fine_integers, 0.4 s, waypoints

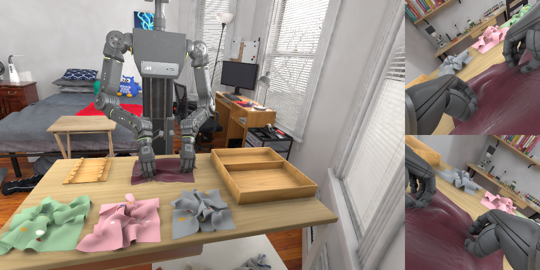R 499 -49 13, 2 19 -98, 100 0 2, 20, tips 14 31 101, 17 58 104, 4 70 104, -10 72 102, -23 72 92. L 492 75 13, 2 -18 -98, -100 0 -2, 0, tips 15 -42 96, 17 -49 102, 4 -55 102, -11 -61 102, -23 -62 92. Base. Camera 1273 -71 499, -89 26 -37, 25 96 8
49929,-4862,1257,-21297,-21337,-2294,2010,1409,3119,10101,1733,5769,10405,376,7010,10405,-1014,7161,10182,-2336,7227,9159,49247,7491,1276,21271,-21407,2133,0,1516,-4160,9625,1696,-4863,10175,366,-5518,10246,-1076,-6136,10169,-2346,-6159,9184,0,0,0

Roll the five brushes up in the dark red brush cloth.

49132,-4860,913,-21274,-21297,-2246,1516,1359,2722,10251,1732,5306,10413,376,5910,10405,-1092,5426,10182,-2334,5625,9173,48932,7541,915,21245,-21338,2063,4413,1266,-1074,10435,1786,-6690,10547,369,-6889,10513,-1065,-7208,10251,-2337,-6928,9178,-9,-3,1
